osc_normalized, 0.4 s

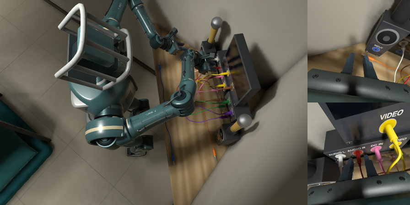R 577 136 967, 75 1 -66, 2 -100 0, 29. L 441 322 918, 76 19 -63, 24 -97 0, 24. Base. Camera 247 -410 1981, -1 35 -94, 99 -10 -5

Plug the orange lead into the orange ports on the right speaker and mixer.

[-0.428, -0.098, 0.135, -0.013, -0.004, -0.132, 0.42, 0.007, -0.012, 0.005, -0.014, 0.000, 0.028, 0.56, -0.002, 0.000, 0.000]
